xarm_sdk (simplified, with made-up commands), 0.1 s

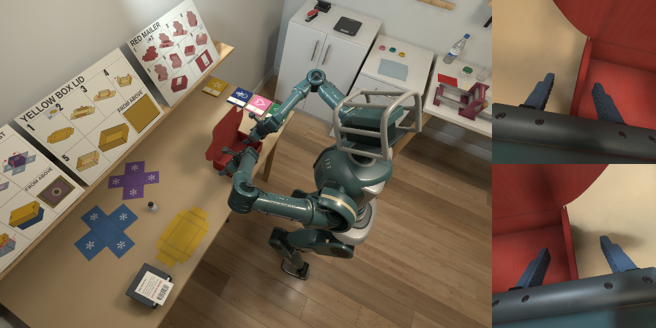R 527 -109 863, 55 -9 -83, -1 -100 10, 78. L 530 123 860, 55 8 -83, -1 -99 -10, 60. Base. Camera 167 716 1957, 22 -51 -83, -88 -48 6
right.set_servo_cartesian([527.2, -109.2, 862.7, 173.2, -33.0, 2.8])
right.set_gripper_position(606)
left.set_servo_cartesian([530.3, 123.5, 859.5, -173.0, -32.9, -4.6])
left.set_gripper_position(463)
base.move(0.0, 0.0, 0.0)

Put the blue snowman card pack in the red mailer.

right.set_servo_cartesian([498.1, -105.9, 901.3, 179.8, -27.4, -2.5])
right.set_gripper_position(845)
left.set_servo_cartesian([502.4, 122.6, 895.3, -178.5, -26.4, -0.3])
base.move(-0.2, 0.0, 0.0)
